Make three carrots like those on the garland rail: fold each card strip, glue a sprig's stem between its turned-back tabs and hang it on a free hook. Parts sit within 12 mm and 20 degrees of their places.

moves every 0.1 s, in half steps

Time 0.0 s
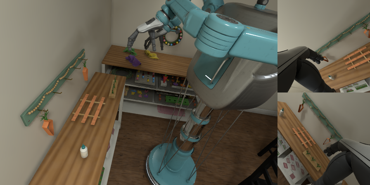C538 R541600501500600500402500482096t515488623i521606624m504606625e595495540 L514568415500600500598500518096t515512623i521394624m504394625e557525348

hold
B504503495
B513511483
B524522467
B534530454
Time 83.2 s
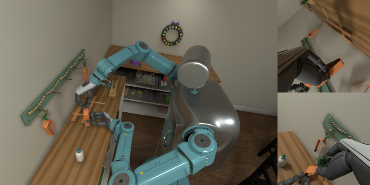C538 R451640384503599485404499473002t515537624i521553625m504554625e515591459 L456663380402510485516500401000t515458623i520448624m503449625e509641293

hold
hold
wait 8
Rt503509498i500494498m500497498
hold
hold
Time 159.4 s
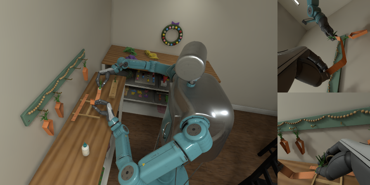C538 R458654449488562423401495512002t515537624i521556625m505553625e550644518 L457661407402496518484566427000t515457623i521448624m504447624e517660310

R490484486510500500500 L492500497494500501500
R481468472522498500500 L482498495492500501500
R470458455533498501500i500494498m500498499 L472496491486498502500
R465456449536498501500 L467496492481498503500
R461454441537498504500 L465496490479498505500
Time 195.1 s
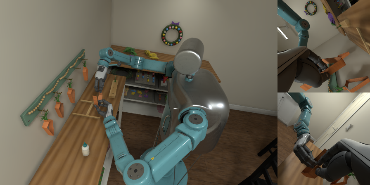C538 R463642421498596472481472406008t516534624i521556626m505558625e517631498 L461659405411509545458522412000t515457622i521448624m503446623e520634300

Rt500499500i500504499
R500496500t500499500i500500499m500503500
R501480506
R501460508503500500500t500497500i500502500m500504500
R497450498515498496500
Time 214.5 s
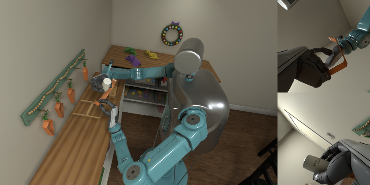C538 R475609385557478421418491443027t515522625i521566625m503562626e518649482 L469639391414470540462592487000t515460623i520451623m506448623e521647305

R480510437468488512500e498522377 L498502499530518475500t512467481m499509496
R486512451474490509500t500510498m501499499e498500406 L500502500527514479500
R491506472485496504500e498492447 L499500502515508489500
R496502488494500501500e498496482
L500500500
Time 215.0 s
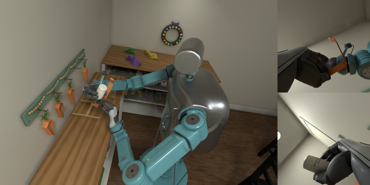C538 R472611375564468431423474441027t514522625i521566625m504563625e517651462 L468639391414475544476597508000t515460623i520451623m505448623e521649307

hold
R499500502
R499506504
R499518509t503509498m500497499e499502509
R497526508e499500509
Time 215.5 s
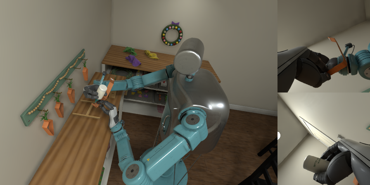C538 R472612376564468430423475441027t514522625i521566625m504562625e517652463 L468639391414475544475597508000t515460623i520451623m505448623e521649306

R494524505e498498506
R494516501e497496500
hold
R497500500
R496496502
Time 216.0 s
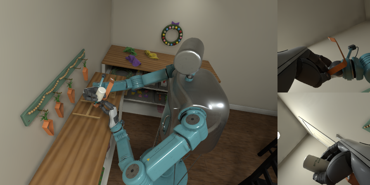C538 R471616377564468430423475441026t516522624i521566625m504562625e517651463 L468639391414475544475597508000t515460623i520451623m505448623e521649306

R492496504e494488501
R492496504e490486500
R492498504e493490500
Re496494499
R503490500
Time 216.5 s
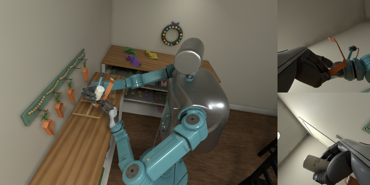C538 R469615377564468430423475441026t516522624i521566625m504562625e516649464 L468639391414475544475597508000t515460623i520451623m505448623e521649307

R511474498 Li499521487m500508495
R513470499
R507482500
hold
hold
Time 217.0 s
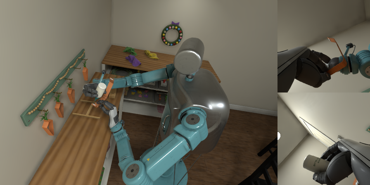C538 R471611377564468430423475441026t516522624i521566625m504562625e516648465 L468639391414475544475597508000t516459623i520450623m505448623e521649307

R500512493
R500524486e501502488
R499528487e499500492
R499520494e497498498
R498510499
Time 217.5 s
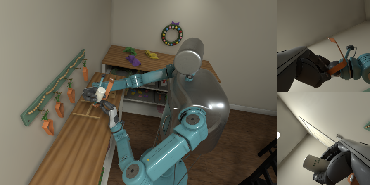C538 R471615375564468430423475441026t516522624i521566625m504562625e516649464 L468639391414475544475597508000t516459623i520450623m505448623e521649307

Rt500509499m500499500
R496498502
R492496504
R489496505
R491498503
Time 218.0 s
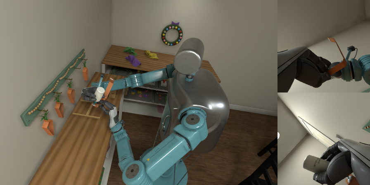C538 R469615376564468430423475441027t514522625i521566625m504562626e515647463 L468639391414475544475597508000t516459623i520450623m505448623e521649306

hold
R500496500
R506482499t502510498m500498499
R511468498
R511474498
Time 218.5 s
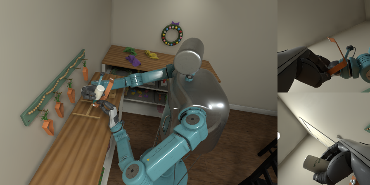C538 R470612376564468430423475441026t515522625i521566625m504562626e515646464 L468639391414475544475597508000t516459623i520450623m505448623e521649306

hold
R500500500
Lt511467480i499521488m500507496
hold
R490498508500504507500 L502492487
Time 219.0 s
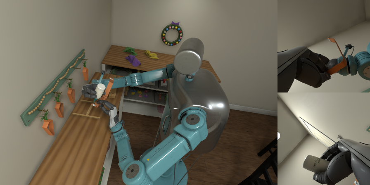C538 R470611376564468430423475441026t515522625i521566625m504562625e515646465 L468639391414475544475597508000t516459622i520450624m505447623e521649306

R472496522502514518500 L506478460
R456494535504524529500 L508462432
R446496543507530539500 L509454414
R444502542508530545500 L509450406e553446427
R449506535508530547500 L510448405e559440429
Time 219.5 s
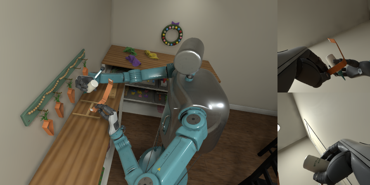C538 R457611385553490416423452457026t515522625i521566625m504562625e513641466 L470629371414475544476597507000t516459622i520450624m505447623e530640292

R454510527510526548500 L510452412
R461514521512524550500 L509460424
R468520514513520551500e491458489 L505472447
R474526509513518551500e492460487 L503486475
R478528504516516550500
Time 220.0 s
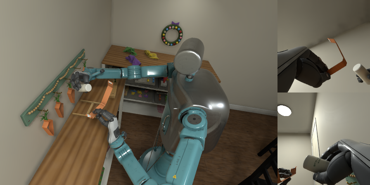C538 R448617389533520408444426464026t515522625i521566625m504562625e511632463 L472621357414475544476597507000t516459622i520450624m505447623e542631281

R486534495519514553500
R495538487522510552500
R501544481523508550500 L500500500
R506548475524504549500
R512554469526502550500e500510510
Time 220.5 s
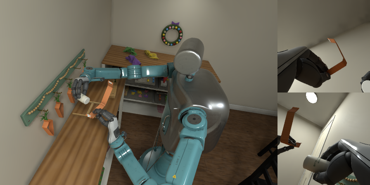C538 R446630384510549413477416450026t515522625i521566625m504562625e510629460 L472621358414475544475597508000t516459622i520450624m505447623e542631281

R518556464529502549500e501518520
R521558463530502548500e501524523
R521556463527500548500e503520517
R520558460527500548500
R520560460530500548500
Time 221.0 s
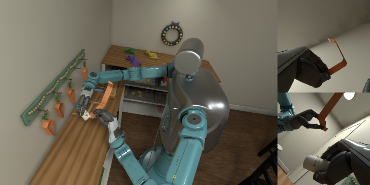C538 R450644376486567427509427432026t515522625i521566625m504562625e511634464 L472621358414475544475597508000t516459622i520450624m505447623e542631281

R523558460530500548500
R522558462528500547500
R522560462528500547500
R522562462530500548500e500496500
R523562460530500548500e498488496
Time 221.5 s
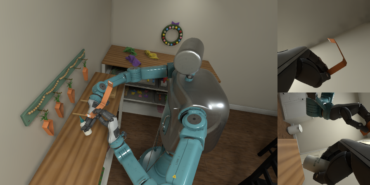C538 R455662365452571448536462415026t515522625i521566625m504562625e511636466 L472621358414475544475597508000t516459622i520450624m505447623e542631281

R520564460528500547500e496480488
R520568460528500547500e496470478
R514576466525500544500e500488468
R511590471521500537500e512532462
R501598481514500525500e522566462
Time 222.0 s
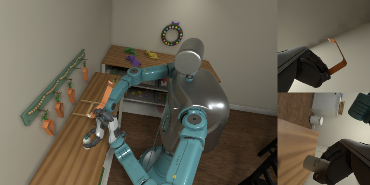C538 R458679358429559462544494410026t515523625i521566625m504562625e512635459 L472621357414475544475597508000t516459622i520450624m505447623e542631281

R492586490508500513500e527572468
R491566499
R497542500502500501500
R499522502t501505499i500497499m500499500
Rt499500500i500499500m500499500
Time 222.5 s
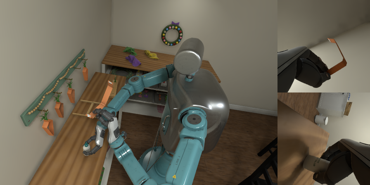C538 R456695357426556464544500410027t515522625i522567625m504562626e516647454 L472621358414475544475597508000t516459622i520450624m505447623e542631281

Rt500499500i500501500m500501500
Rt500498500i500502500m500502500
Rt500498500i500502500m500503500
Rt500498500i500503500m500503500
Rt500493500i500508500m500512500
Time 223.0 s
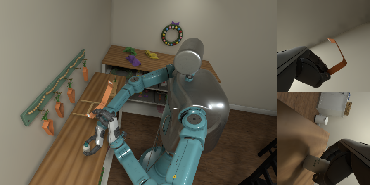C538 R456695357426556464544500410034t515519625i522570626m504566626e517648453 L472621358414475544475597508000t516459622i520450624m505447623e542631281

Rt500489500i500513500m500517500
Rt500486500i500515500m500519500
Rt500492500
Rt500497500
hold
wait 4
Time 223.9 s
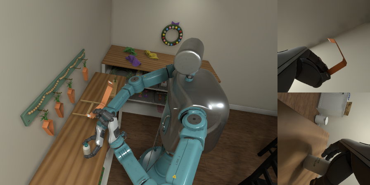C538 R456695357426556464544500410065t515507625i522586626m504587626e517648453 L472621358414475544475597508000t516459622i520450624m505447623e542631281

Re504508498
R500500497e512524496
Re519536494
R500500500e522540493
Re526540491
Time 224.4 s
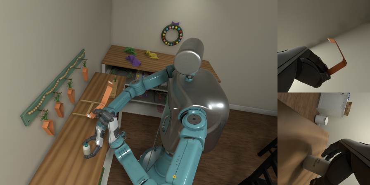C538 R456695356426557464544500410065t515507625i522586626m504587626e520654452 L472621358414475544475597508000t516459622i520450624m505447623e542631281

Re526538487
Re527534482
Re529532479
Re530530475
Re528524473
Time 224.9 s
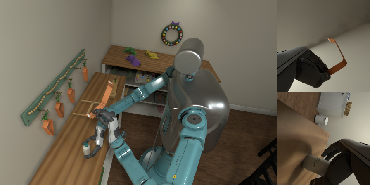C538 R456694356426557464544500410065t515507625i522586626m504587626e527663447 L472621358414475544475597507000t516459622i520450624m505447623e542631281

hold
hold
hold
R512472514498502499500e495508531
R528446529498502496500t500501500i500499500m500498500e487508564
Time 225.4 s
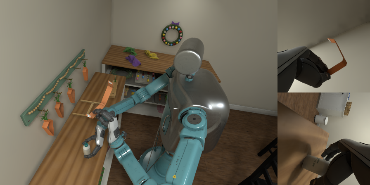C538 R457693357426557464543500410065t515507625i522586626m504587626e529665448 L472621357414475544475597508000t516459622i520450624m505447623e542631281

R533436557496506488500m500499500e475498592
R523440579493508475500t500505500i499497500m500498500e471484604
R501462600490512466500t500503500m500497500e480484598
R479484610487514459500t500503500i500496500m500495500
R470498613487518456500t500503500
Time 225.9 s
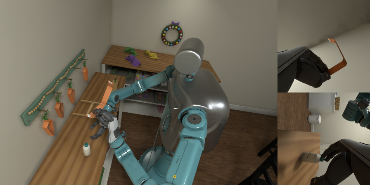C538 R461681378437569466534485407058t515510625i521583626m504583626e524663471 L472621358414475544475597507000t516459622i520450624m505447623e542631281

R469502615487518456500m500499500
R470504616487520459500t500500499i500498500m500498500
R473504615488522462500t500503500i500495500m500495500
R476504615489524463500t500504500
R479502614489524463500t500505500i500495500m500495500
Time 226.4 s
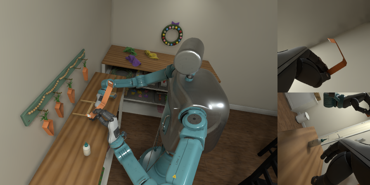C538 R455683405456583466510467406050t515513624i521578626m504578626e527663487 L472621358414475544475597507000t516459622i520450624m505447623e542631281

R482500617489526463500t500505500
R485500616490528466500t500503499i500497499m500498499
R489500617493530468500t500507499i500494499m500496499
R495498616495532469500t500503500i500497500m500497500 L499502504
R498496615495534469500i500499500m500499500e527484563 L497514525492494501500
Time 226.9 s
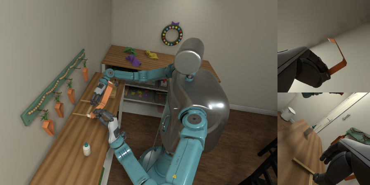C538 R452683439477592467472461412035t515521624i521571625m504572625e532661501 L472621358414475544475597507000t516459622i520450624m505447623e542631281

R502496616495534472500t500504500i500497500m500498500 L492528550482488502500
R504494617498536474500t500499500i500501500m501500500 L488540572474484502500
R509492616500538476500t500503500i500498500m500498500 L488546584470482501500
R515492615502540477500t500501500i500500501 L488550587467482502500e448528547
R519492613502540480500t500503500i500498500m500499500 L487550588468480504500e447528551
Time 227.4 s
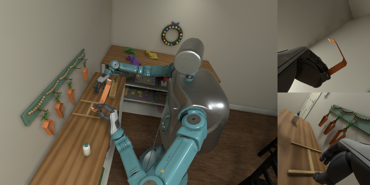C538 R454681469488595471436470429032t515523624i521570625m504570625e541656517 L469632375409482537474595483000t516459622i520450624m505447623e531638290

R523490611504542481500t500501500i500499500m500498500 L489550590468480504500e450530558
R525488610505544482500t500502500i500497499m500499500 L489550590467480502500
R531486609510544482500t500506499i500495499m500498500 L489550590467482502500
R535486607511544484500t499500500i500499500m499500500 L489550590467482502500
R538484607515546486500t500503500i500498500m500498500 L487550588466480503500e463532574
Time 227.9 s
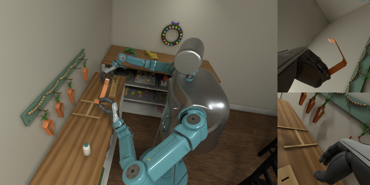C538 R462678498494598480410486458024t515528624i521566625m504569625e555648530 L466645399404488525477585452000t516459622i520450624m505447623e519647306

R543482606516546487500t500498501i500502501m500499501 L487552588466480503500e464528580
R547482601518548488500m500499500 L486552590469480503500e470528584
R546486595520546489500 L488550587469482503500e478530584
R537508572516536491500i500501500 L491542576472484502500e486524576
R524530546511522495500m500501500 L492536560477486501500e491518562
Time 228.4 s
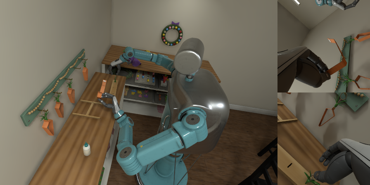C538 R472675522498600496400498493026t515526625i521567626m504567625e568638539 L463657419401489512484569429000t516459622i520450624m505447623e513654328

R512528521506510499500 L495520535487492501500
L498508513
hold
hold
hold
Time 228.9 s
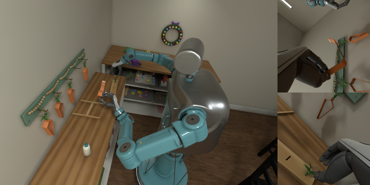C538 R475679526499600500400499500027t515526625i521568626m504568625e570637539 L462660425401489508487563423000t516459622i520450624m505447623e512656333

R498516499
R500530497
R501540498498502499500
R500542500
R500546497
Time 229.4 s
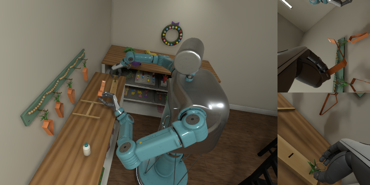C538 R475686526500600499400500501027t515526625i521568626m504568625e570639539 L462660425401490508487563423000t516459622i520450624m505447623e512656333

R500544497
R500540497
R500532500501502498500
R500520500
R500508500500500500500
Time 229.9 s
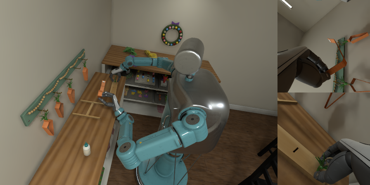C538 R475695526501600499400501502027t515526625i521568626m504568625e570643537 L462660425401490508487563423000t516459622i520450624m505447623e512656333

hold
Rt500504500i500497500m500497500
Rt500506500i500494500m500495500 Lt510467481i498521488m500507497
Rt500506500m500495500
Rt500505500i500494500m500495500
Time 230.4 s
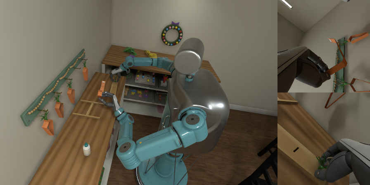C538 R475696526500600499400500501018t515531625i521563626m504564625e570643537 L462660425401490508487563423000t516459622i522450624m505447624e512656333

Rt500505500i500494500m500495500 Li497520489
Rt500505500i500494500m500495500
Rt500505500i500494500m500495500
Rt500506500i500494500m500495500
Rt500501500m500495500
